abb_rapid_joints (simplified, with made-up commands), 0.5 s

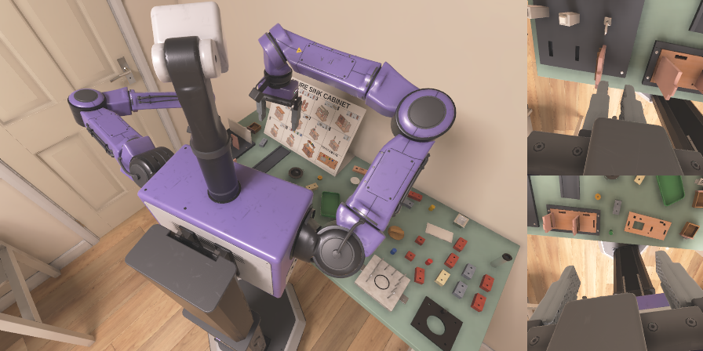R joints 129 17 90 98 89 117 -137, 357 25 381, 0 0 -100, 0 -100 0, 94. L joints 155 74 17 125 -58 -88 49, 400 338 130, 0 0 -100, -29 -96 0, 18. Torso joints 799. Base. Camera -178 -234 865, 54 32 -78, 46 -89 -5
T_ROB_R: MoveAbsJ [128.8,16.9,89.8,97.8,89.1,117.3,-136.6], v10, fine, tool0;
T_ROB_R: g_MoveTo 94.0;
T_ROB_L: MoveAbsJ [154.8,74.3,16.6,125.2,-57.5,-88.2,49.1], v10, fine, tool0;
T_ROB_L: g_MoveTo 18.1;
Set_torso [798.6];
Set_base [0.0,0.0,0.0];

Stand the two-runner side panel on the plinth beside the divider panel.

T_ROB_R: MoveAbsJ [128.8,16.8,89.7,97.8,89.1,117.3,-136.6], v10, fine, tool0;
T_ROB_L: MoveAbsJ [152.4,76.1,14.9,121.6,-61.2,-85.9,44.5], v80, fine, tool0;
